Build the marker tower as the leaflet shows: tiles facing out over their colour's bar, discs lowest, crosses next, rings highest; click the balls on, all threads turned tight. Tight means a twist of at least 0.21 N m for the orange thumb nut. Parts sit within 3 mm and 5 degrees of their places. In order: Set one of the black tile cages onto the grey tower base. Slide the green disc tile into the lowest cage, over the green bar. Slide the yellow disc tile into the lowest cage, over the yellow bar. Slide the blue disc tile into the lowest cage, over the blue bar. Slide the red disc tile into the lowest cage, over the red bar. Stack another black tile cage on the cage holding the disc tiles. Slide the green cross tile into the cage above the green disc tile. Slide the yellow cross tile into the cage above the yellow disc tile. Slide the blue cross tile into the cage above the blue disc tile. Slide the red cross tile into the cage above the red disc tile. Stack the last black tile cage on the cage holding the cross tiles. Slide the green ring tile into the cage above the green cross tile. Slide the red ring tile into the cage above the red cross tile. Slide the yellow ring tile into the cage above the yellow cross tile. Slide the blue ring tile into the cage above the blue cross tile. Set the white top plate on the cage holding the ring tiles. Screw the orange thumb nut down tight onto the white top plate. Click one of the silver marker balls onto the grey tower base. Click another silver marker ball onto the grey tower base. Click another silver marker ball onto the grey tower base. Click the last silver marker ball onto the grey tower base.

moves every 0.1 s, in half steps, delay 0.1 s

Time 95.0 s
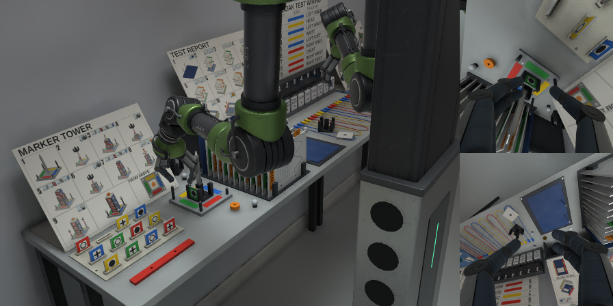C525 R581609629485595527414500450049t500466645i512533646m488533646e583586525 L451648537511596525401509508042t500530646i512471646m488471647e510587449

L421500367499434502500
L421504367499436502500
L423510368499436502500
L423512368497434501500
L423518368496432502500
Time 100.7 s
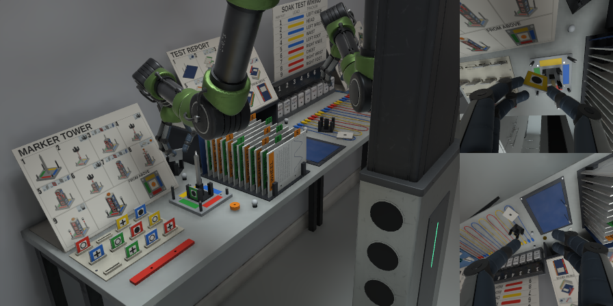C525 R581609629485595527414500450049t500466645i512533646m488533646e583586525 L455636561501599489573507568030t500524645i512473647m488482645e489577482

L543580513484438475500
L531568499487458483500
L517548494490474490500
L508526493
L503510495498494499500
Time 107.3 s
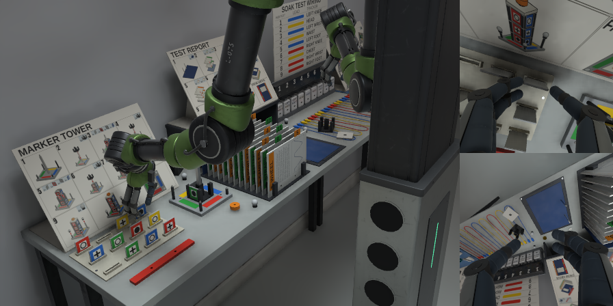C525 R581608629485595527414500450049t500466645i512533646m488533646e583586525 L425665535485598510547498588042t500530645i512471646m488471647e490583464

Lt500496500i500504500m500504500
Lm500505500
Lt500495500i500504500m500505500
Lt500499500i500499500m500504500
Lt500498499i500502499m500501499
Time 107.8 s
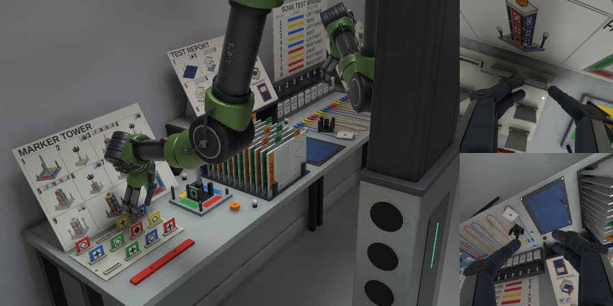C525 R581609629485595527414500450049t500466645i512533646m488533646e583586525 L425665535485598510547498588035t500527645i512473647m488476647e490583464

Lt500495499i500505499m500503499
Lt500492498i500508499m500504499
hold
Lt500493498i500509498m500504499
Li500510497m500503499
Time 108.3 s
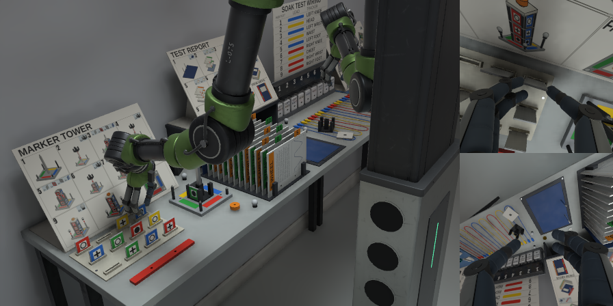C525 R581608629485595527414500450049t500466645i512533646m488533646e583586525 L425665535485598510547498588031t500524645i512473647m488481645e490583464

L501500498i500511497
hold
L501496498
L501484498
L501468498500502500500
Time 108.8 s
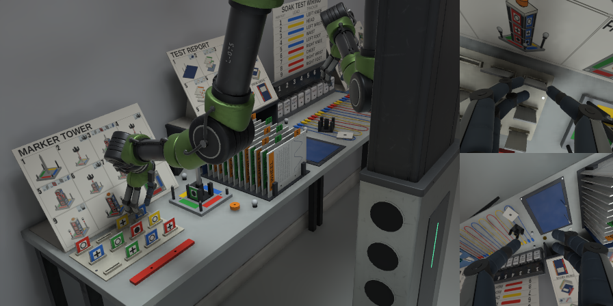C525 R581609629485595527414500450049t500466645i512533646m488533646e583586525 L425665535485598510547498588029t500524645i512473647m488482645e490583463

L500456500502508501500
L502452501505518503500
L503456506509542508500
L506464513512564511500
L511468520514584515500
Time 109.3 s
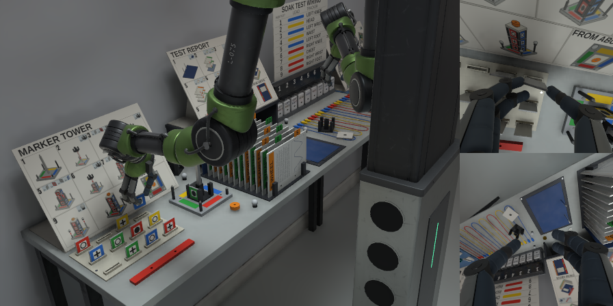C525 R581608628485595527414500450049t500466645i512533646m488533646e583586525 L426656536484597518565496576029t500524645i512473647m488482645e491583463

L517472523512592519500
L521476528510598519500
L527480529506598522500
L528480532505598524500
L530482531502598524500
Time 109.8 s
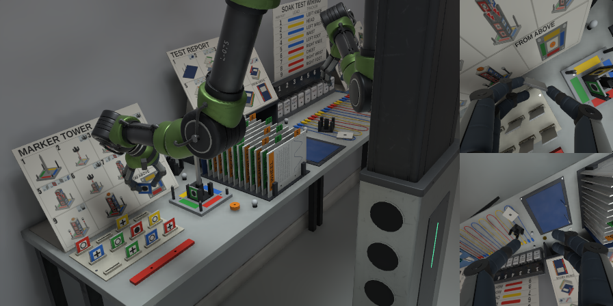C525 R581608629485595527414500450049t500466645i512533646m488533646e583586525 L430651543489593535599507512029t500524645i512473647m488482645e485581468

L531482534498598527500
L533484535497598529500
L534486533495598529500
L536486534492596530500
L538488534489596531500
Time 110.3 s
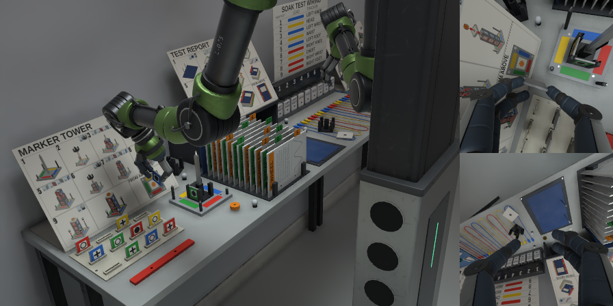C525 R581608629485595527414500450049t500466645i512533646m488533646e583586525 L437647551497592538577526442029t500524645i512473647m488482645e484578477

L539490536488596530500
L540490535486596529500
L543490534484596528500
L544492532482596527500
L547494531481596526500
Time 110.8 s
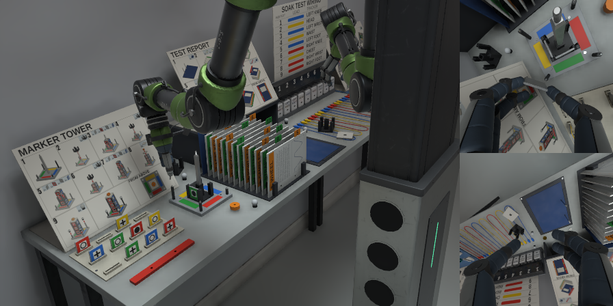C525 R581609629485595527414500450049t500466645i512533646m488533646e583586525 L446646558502596528510528405029t500524645i512473647m488482645e488576486

L546494529479596525500
L546494529477596524500
L547496527476596521500
L546498524476596518500
L545500519478598515500
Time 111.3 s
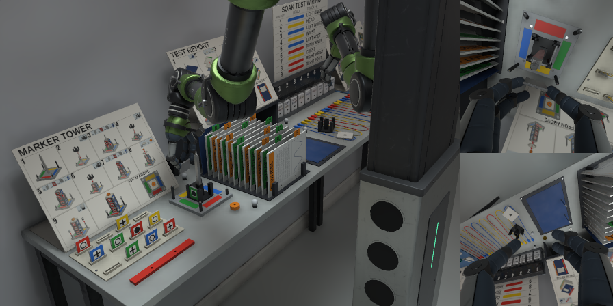C525 R581609629485595527413500450049t500466645i512533646m488533646e583586525 L456645565500599510439508421029t500524645i512473647m488482645e495574492

L544502516479598513500
L543504509480598511500
L541506505479598509500
L537510500478598506500
L535514495479598504500
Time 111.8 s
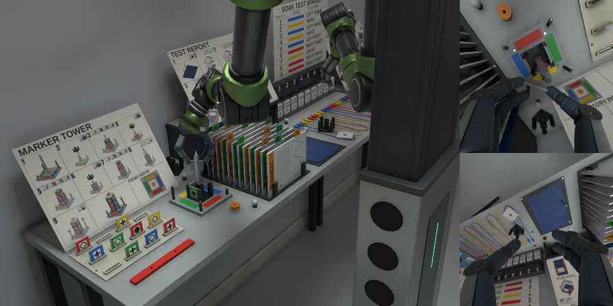C525 R581609629485595526414500450049t500466645i512533646m488533646e583586525 L465646567494600495401493485029t500524645i512473647m488482645e503577489

L529516489481594501500
L523518483481584496500
L514516483485564494500
L508514486491544495500
L503508490495524497500
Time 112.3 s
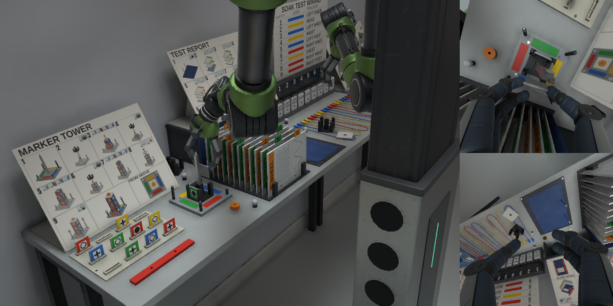C525 R581609629485595527414500450049t500466645i512533646m488533646e583586525 L470650565490599486410497543029t500524645i512473647m488482645e505581481

L501504494498510499500
hold
hold
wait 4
L501498498
hold
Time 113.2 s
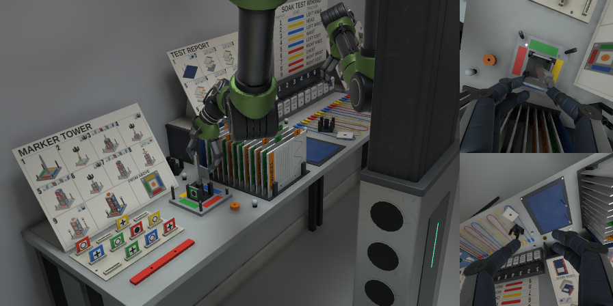C525 R581609629485595526414500450049t500466645i512533646m488533646e583586525 L470651564490599486412498547029t500524645i512473647m488482645e505581480

hold
L499504497498496499500
L498512499497494498500
L498520499
L498524499
L499528497
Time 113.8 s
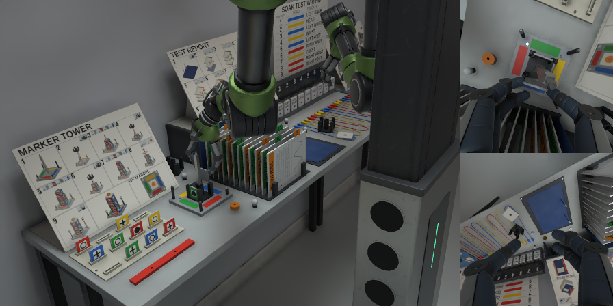C525 R581609629485595526414500450049t500466645i512533646m488533646e583586525 L470654565491598484411499545029t500524645i512473647m488482645e505580482

L500528496
L502520497
L502510497
hold
hold
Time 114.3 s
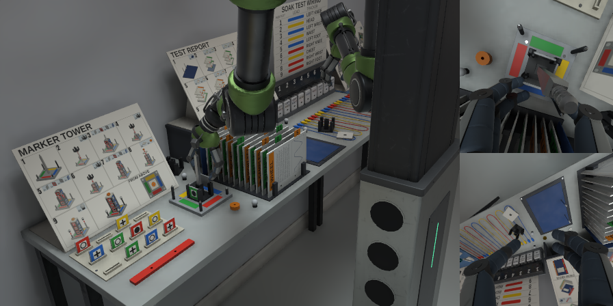C525 R581609629485595527414500450049t500466645i512533646m488533646e583586525 L470658564491598484411499545029t500524645i512473647m488482645e505580483

hold
Lt500497500i500506499
Lt500501500i500501500
Lt500501500i500498500m500498500
Lt500502500i500497500m500497500
Lt500503500i500497500m500496500
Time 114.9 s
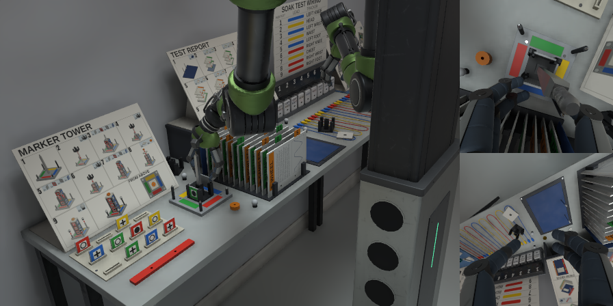C525 R581609629485595526414500450049t500466645i512533646m488533646e583586525 L470658564491598484411499545033t500526645i512471647m488481645e505580483

Lt500502500
Lt500502500i500500499m500494501
Li500501500m500494501
L499490497t500502500m500494501
L499476497m500496501
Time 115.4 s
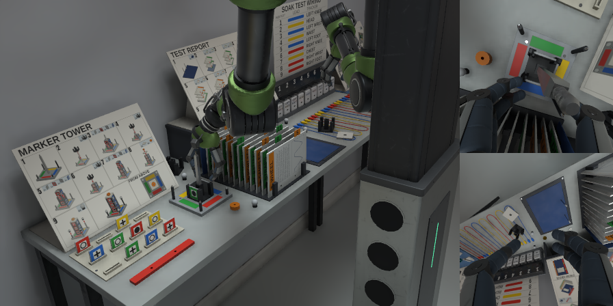C525 R581609629485595526414500450049t500466645i512533646m488533646e583586525 L470658565491598484411499545040t500529645i512470647m488474646e505580483

L500450500501498498500m500497501
L504422505504494498500
L499394502507484495500
L489376491513474494500
L473380466516466493500
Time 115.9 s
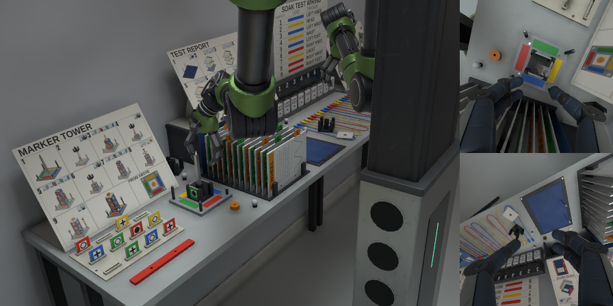C525 R581609629485595526414500450049t500466645i512533646m488533646e583586525 L470640565495599488407500537042t500530645i512471647m488471647e505581480

L458404437516460493500
L442440409517454494500
L425478386519448495500
L416510378520446498500
L411534378518446501500
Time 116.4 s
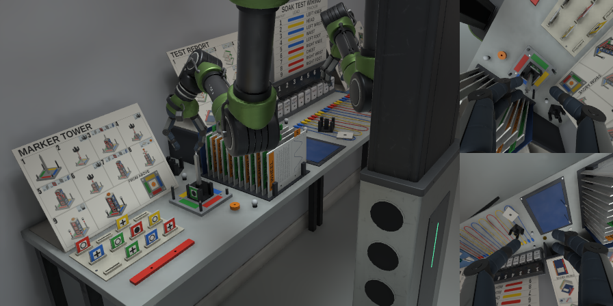C525 R581609629485595526414500450049t500466645i512533646m488533646e583586525 L457628547501600502400501503042t500530645i512471647m488471647e504585465

L410550384516446504500
L410562388517448507500
L412570392516448509500
L415578396516448512500
L422584407514450512500
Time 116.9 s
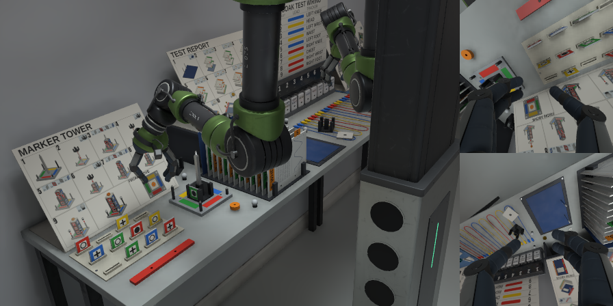C525 R581609629485595527414500450049t500466645i512533646m488533646e583586525 L436642523494599515407500463042t500530645i512471647m488471647e508587452

L435588424513456514500
L454580444509464512500
L473562466506476510500
L486540485503486506500
L496520495
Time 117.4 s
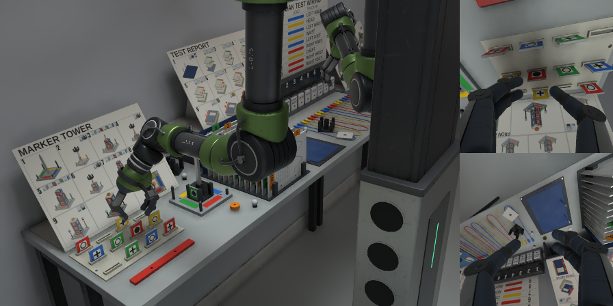C525 R581608629485595527414500450049t500466645i512533646m488533646e583586525 L426657511482597519419497441042t500530645i512471647m488471647e509587450

hold
hold
hold
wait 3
L501506498502498501500
L501514498501498503500
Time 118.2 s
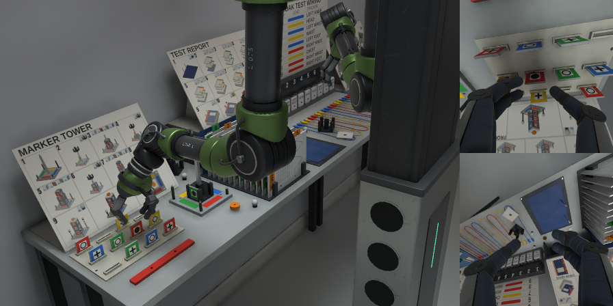C525 R581608629485595527414500450049t500466645i512533646m488533646e583586525 L426658511482597519420496440042t500530645i512471647m488471647e508587450

L502528497
L501536498501500503500
L501534498
L503522499
L503510499
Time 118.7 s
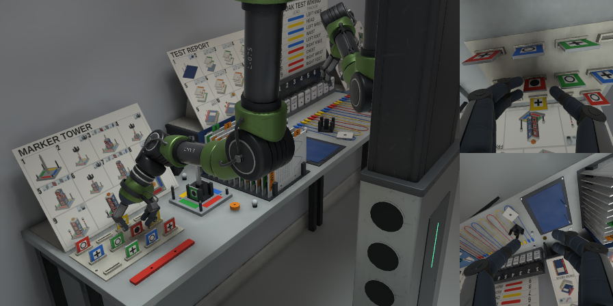C525 R581608629485595527414500450049t500466645i512533646m488533646e583586525 L426665511480596519420495440042t500530645i512471647m488471647e508587451

L501504498t500497501i500504500m500504500
Lt500496501i500505500m500505500
Lt500496500i500505500m500505500
Li500501500m500501500
Lt500497499i500502499m500503499
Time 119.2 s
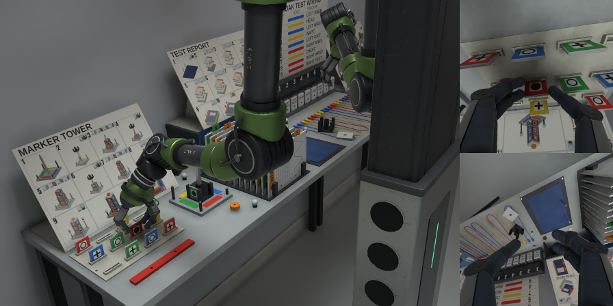C525 R581608629485595527414500450049t500466645i512533646m488533646e583586525 L426666511480596519420495440036t500527646i512475647m488474647e508587451

Lt500494498i500504499m500506498
L501496498t500492498i500505499m500508498
L501484498i500504499
L502466497t500492498i500504499m500509498
L505448496m500510498
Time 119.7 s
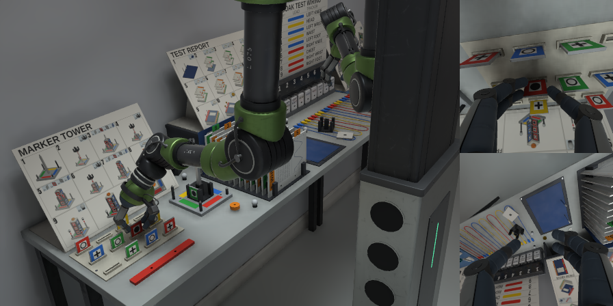C525 R581609629485595527414500450049t500466645i512533646m488533646e583586525 L426664511480596519420495440031t500525645i512480645m488473647e508587451

L510436494
L531432506
L553434524
L581448551498502499500
L601460577
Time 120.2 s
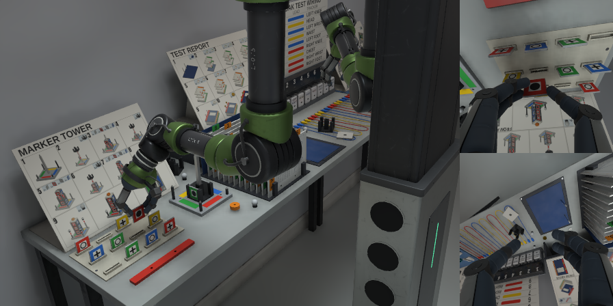C525 R581608628485595527414500450049t500466645i512533646m488533646e583586525 L432651513480596519420495440030t500524645i512482645m488473647e512587447

L613474592499502497500
L618484600
L619494603
L617502602
L605510602
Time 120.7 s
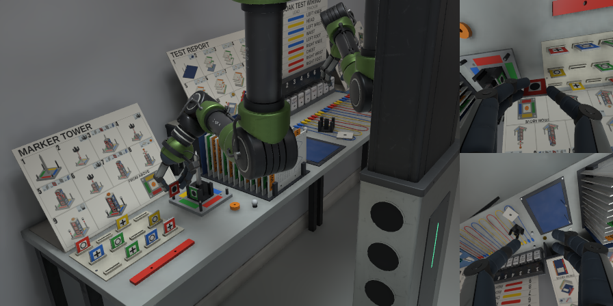C525 R581609629485595527414500450049t500466645i512533646m488533646e583586525 L457646534480596519420495440030t500524645i512482645m488473647e509587454

L590516596
L557522577500500496500
L527522553500498496500
L507514527t500494499m500512497
hold
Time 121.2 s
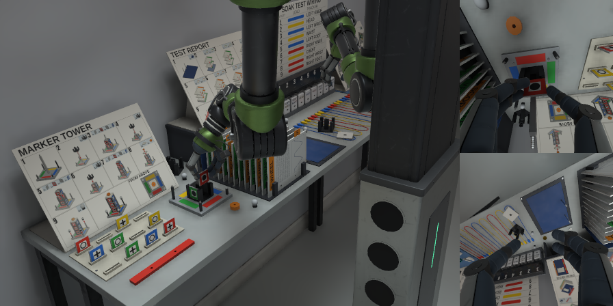C525 R581609629485595526414500450049t500466645i512533646m488533646e583586525 L471650552481597518420496440030t500524645i512482645m488473647e508585468

hold
L499500497
hold
hold
hold
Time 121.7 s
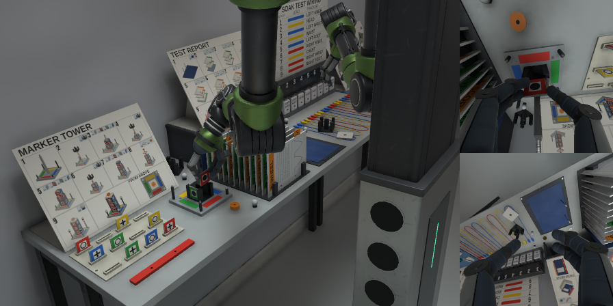C525 R581609629485595527414500450049t500466645i512533646m488533646e583586525 L471651553482597518420496440030t500525645i512482645m488473647e508584468

hold
hold
L500504496502504504500
L500512496504506505500
L501520494
L500524496
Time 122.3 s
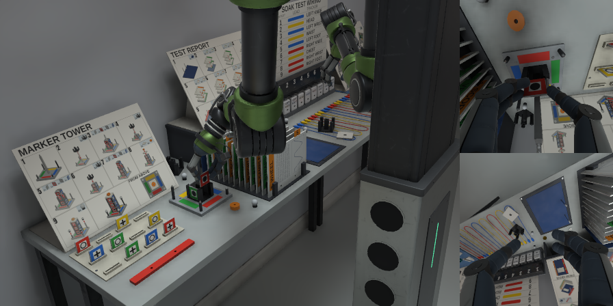C525 R581609629485595527414500450049t500466645i512533646m488533646e583586525 L471653552481596520419496442030t500525645i512482645m488473647e508585467

L499528497
L500528500
L501520498
L501510498500502500500
hold
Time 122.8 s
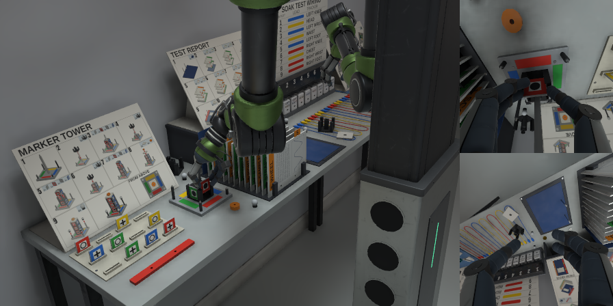C525 R581609629485595526414500450049t500466645i512533646m488533646e583586525 L471658552481596520419496442030t500525645i512482645m488473647e508585468

hold
L500498496
Lt500495499m500509498
Lt500498500m500503499
Lt500501500i500499500m500499500
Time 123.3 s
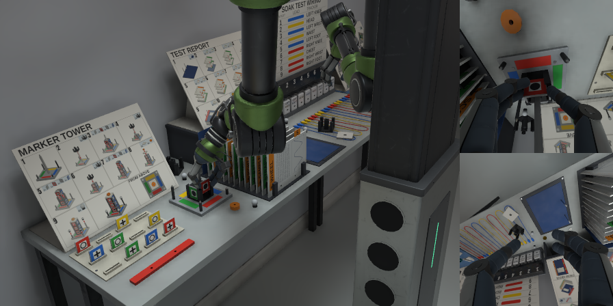C525 R581609629485595527414500450049t500466645i512533646m488533646e583586525 L471658552481596520418496442030t500525645i512482645m488473647e508585468

Lt500502500i500498500m500498500
Lt500503500i500496500m500497500
Lt500503500i500496500m500497500
Li500496500
Lt500502500i500494501m500501500
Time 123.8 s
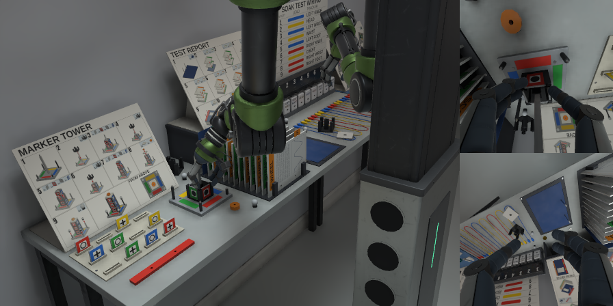C525 R581609629485595527414500450049t500466645i512533646m488533646e583586525 L471658552481596520418496442038t500529645i512478645m488469647e508585468

R501498498 L501496498i500494501
R500500504498494499500t500504500i500497500m500497500 L501484498
R501506514497488498500t500500501i500500501m500500501 L500468496t500504500i500494501m500497500
R502520536495480497500t500503500i500497500m500497500 L499452486500496500500t500504500i500494501
R505538556494474494500t500499500i500501500m500501500 L496440467501490498500t500504500
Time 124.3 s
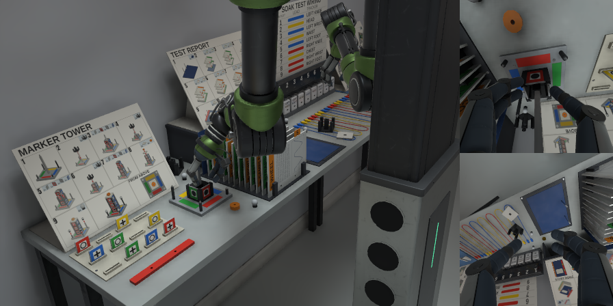C525 R581610631484596524417500445047t500468646i512532647m488532647e582587528 L471654552481596520419496442046t500532645i512470646m488469647e508585466

R507558580492468493500 L483432437501486498500
R508572595491464492500i500501500m500501500 L468426408501482498500
R508582603492464491500 L454428384501480498500
R508586603493464492500 L445430371501480498500
R506588602494464490500 L440436367501480498500
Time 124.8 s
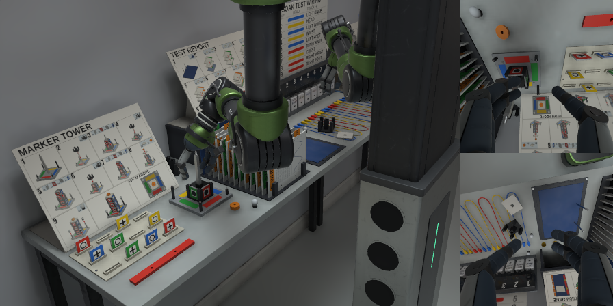C525 R583626652485598512434499425048t500467645i512532647m488532647e581586547 L464638533480596519427498432050t500534645i512467647m488468647e510587450

R507590601496464491500 L440440364500480500500
R506592598496466491500 L440444364500480500500
R506594594496466491500 L440446364500480500500
R504588581497468489500 L440448364498480499500
R504580565499472490500 L440448364497482501500
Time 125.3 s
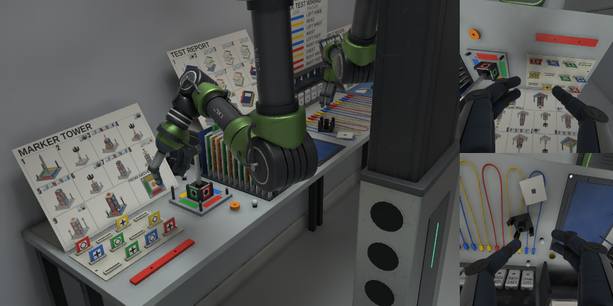C525 R584647674490599504456499410048t500467645i512532647m488532647e582579570 L450625503479596517438500422050t500534645i512467647m488468647e519586435

R502560540500478493500 L439450361497482501500
R502540520500484496500 L438452359499480502500
R500520504 L438456359500480500500
L439458357499480502500
R499500497 L439460357499480502500
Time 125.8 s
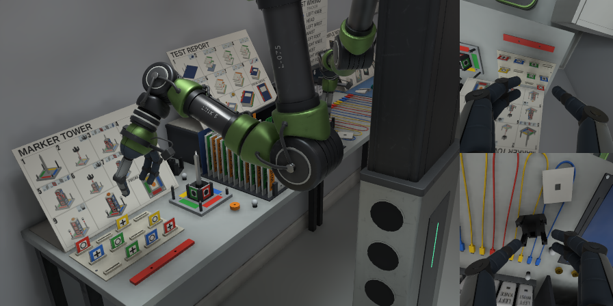C525 R585656679493600502467500406048t500467645i512532647m488532647e582574579 L437615473477596514449501414050t500534645i512467647m488468647e529584437

L441462358498480503500
L447468364500480504500
L454476375501480505500
L468488403500482507500
L480498433500486507500
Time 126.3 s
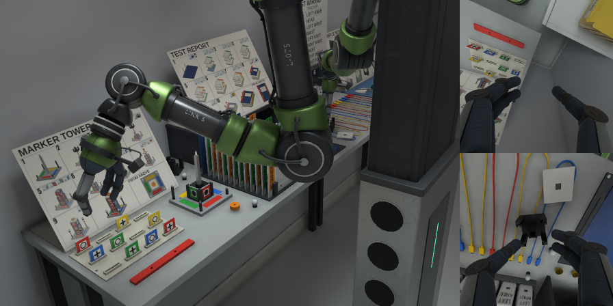C525 R585656679493600502467500406048t500467645i512532647m488532647e582574579 L426608446473596512462501407050t500534645i512467647m488468647e527585446

L491504463
L497504482499496502500
hold
hold
hold
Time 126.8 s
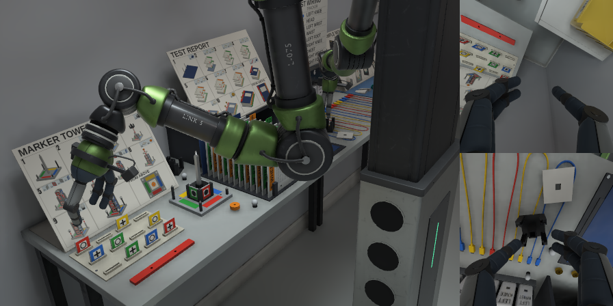C525 R585656679493600502467500406048t500467645i512532647m488532647e582575579 L424609441471595511466500406050t500534645i512467647m488468647e527585447

hold
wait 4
R501510498
R501524498
R501542498
R501552498
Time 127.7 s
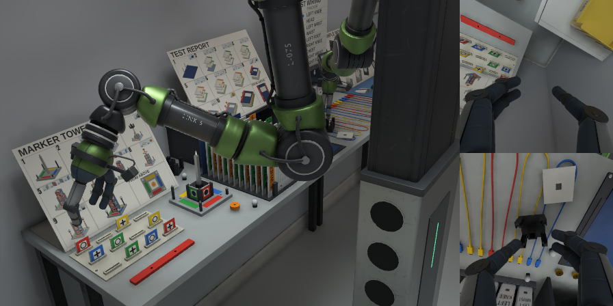C525 R585659679493600502467500406048t500467645i512532647m488532647e582573581 L424609441471595511466500406050t500534645i512467647m488468647e527585447

R499548497
R499534497
R499518497
Rt500504500i500496500m500496500
Rt500512500i500488500m500488500
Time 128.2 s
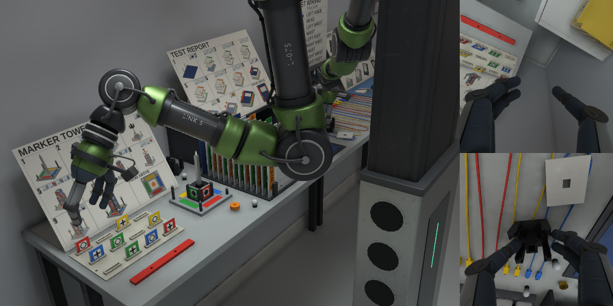C525 R585668680493600502467500406048t500467645i512532647m488532647e582570586 L424609442471595511466500406050t500534645i512467647m488468647e527585447

Ri500488500m500488500
Rt500502500i500499500m500499500
Rt500503499i500498499m500498499
Rt500506497i500496498m500496498
R501496498t500507498
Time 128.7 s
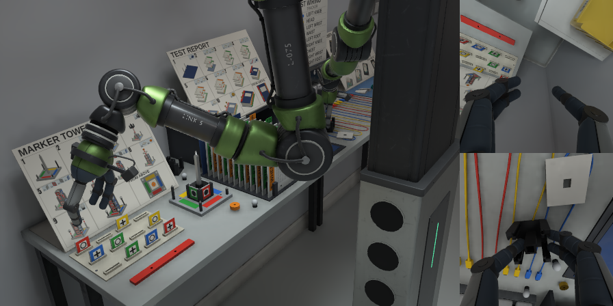C525 R585668679493600502467500406032t500476645i512524646m488524646e582570586 L424609441471595511466500406050t500534645i512467647m488468647e527585447

R501484498t500507498i500494499m500494499
R499466497
R497444494500496500500
R491422488500492500500
R474406469499484502500
